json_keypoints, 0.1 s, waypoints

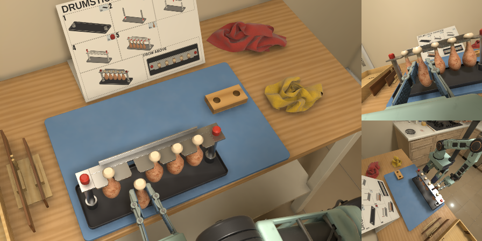R 328 345 125, 100 0 6, 0 -100 0, 28. Base. Camera -56 482 1037, 49 -28 -82, -42 -91 6
{"arm": {"points": [208.2, 345.1, 117.5, 327.9, 369.3, 124.8, 328.1, 321.7, 125.0]}, "base": [0.0, 0.0, 0.000]}

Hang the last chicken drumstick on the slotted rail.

{"arm": {"points": [227.3, 344.7, 118.4, 347.2, 367.1, 124.7, 347.0, 321.7, 124.9]}, "base": [0.1, 0.5, 0.000]}
